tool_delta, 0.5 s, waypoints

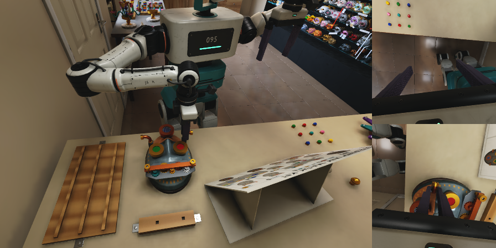R 15 509 456, 0 100 0, 16 0 -99, 18. L 378 296 726, 0 100 0, -93 0 -38, 128. Base. Camera 610, 3 70 71, 100 -4 0

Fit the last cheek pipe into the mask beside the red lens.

R535487422501500500540 L500500500 B500500500
